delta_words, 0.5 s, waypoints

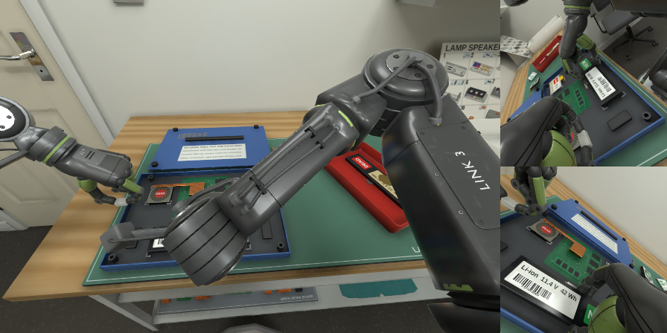R -76 379 210, -5 100 4, -8 -5 100, 46, tips 15 16 124, 24 77 126, 6 77 125, -10 43 56, -22 41 51. L -268 352 263, 1 100 0, -100 1 -7, 11, tips 17 -29 107, 18 -63 109, 6 -45 63, -10 -43 56, -22 -42 51. Base. Head -7 43. Camera 1207, 0 68 73, 100 0 0

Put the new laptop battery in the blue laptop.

R left 1 down 4 near 1 tipaway 3 close 15t503535490i498482497m500482495r500500499l501499501 L right 0 tipaway 0 close 11t500491495i502511494m500500500r500500500l500500500 B500500500
